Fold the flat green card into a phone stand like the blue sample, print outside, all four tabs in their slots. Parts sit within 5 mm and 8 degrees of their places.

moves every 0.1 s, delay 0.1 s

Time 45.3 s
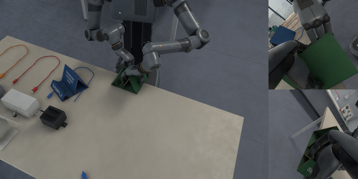C550 R491742488490596475589498455050t510487621i524556623m506550618r486558621e433742572 L500740466500600499591500460067t515496623i527413624m506412624r484413621e591701507

R492478498t500502501i500495499m500499501 L500505498
R480479498t500504501m500501500 L497504493
R467482498t500505502 L494503486
R456486497t501504501e489498502 L489503479
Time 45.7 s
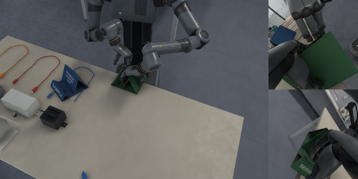C550 R486734488490596475589498455044t510489621i524551622m506547620r486558621e432741568 L500740465500600500591500459067t516496623i527412624m506412624r484413621e590701506

R451488497t501503501m500501500e489498504 L486503474
R451490498e488497504 L486503472
R455490498e488496502 L487503473
R466493498e491497500 L490503480t500488500
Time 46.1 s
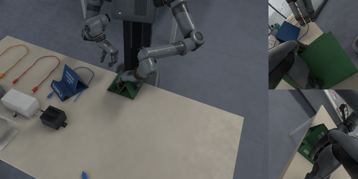C550 R466728487491596475589497455040t511493623i524551622m506549619r486558621e427740569 L495740454500600500591500460067t516496623i527412624m506412624r484413621e581699500

R478496498e494498499 L494503487
R489498499e497499499 L498503493
Lt499489500
hold
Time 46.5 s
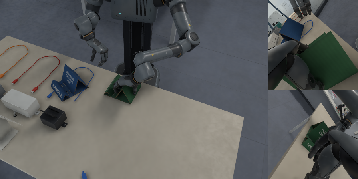C550 R455725486491597476589497455040t511493623i524551622m506549619r486558621e424739569 L492740448500600500591500460067t517496623i527412624m506412624r484413621e575698498

hold
L500495499t499492500i500504500m500503500r500501500
L500486499t500497500i500501500m500501500
L500472499t501501500i500499500m500499500r500499500
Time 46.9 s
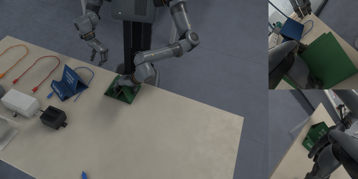C550 R455725486490597476589498455040t511493623i524551622m506549619r486558621e424739569 L492740448500600500591500460067t516496623i527412625m506412624r484413621e575697497

L501461500t501502500i500499500m500499500r500499500
L506458499t500502500i500498500m500498500r500498500
L513463497t500506500i501494500m500494500r499493500
L525473494t500506500i501493500m500493500r499492500e513485499
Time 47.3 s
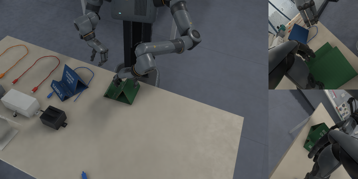C550 R455725486490597476589498455040t511493623i524551622m506549619r486558621e424739569 L493724448500600499591500460070t516497623i527411625m506411624r484412621e576692496

L535482490m500495500
L541488488t500501501
L540491489
L530494492
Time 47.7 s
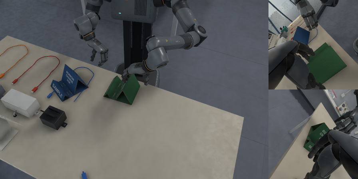C550 R455725486490597476589498455040t511493623i524551622m506549619r486558621e424739569 L507715444500600500592500460083t516503623i528404625m506404624r483404621e583687497

L519496494
L509498497
L503499499
hold
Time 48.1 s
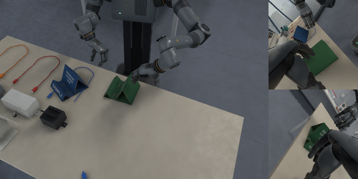C550 R455725486490597476589498455040t511493623i524551622m506549619r486558621e424739569 L516713441500600500592500460082t516502624i528404625m506404624r483404621e587686498

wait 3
L500500501
R499500501
L500500501
hold
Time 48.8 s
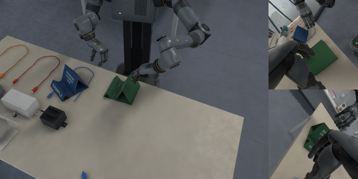C550 R455725486490597476589498455040t511493623i524551622m506549619r486558621e424739569 L516713441500600500591500460082t516502624i528404625m506404624r483404621e587686498

hold
hold
hold
hold
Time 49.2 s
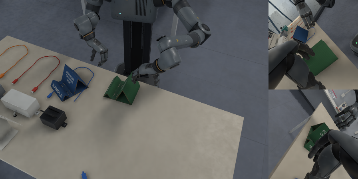C550 R455725486490597476589498455040t511493623i524551622m506549619r486558621e424739569 L516713441500600500591500460082t516502624i528404625m506404624r483404621e587686498

hold
hold
hold
hold
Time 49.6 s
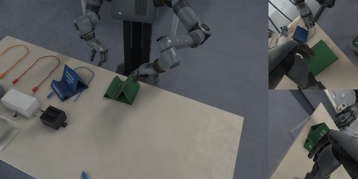C550 R455725486490597476589498455040t511493623i524551622m506549619r486558621e424739569 L516713441500600500592500460082t516502624i528404625m506404624r483404621e587686498

done
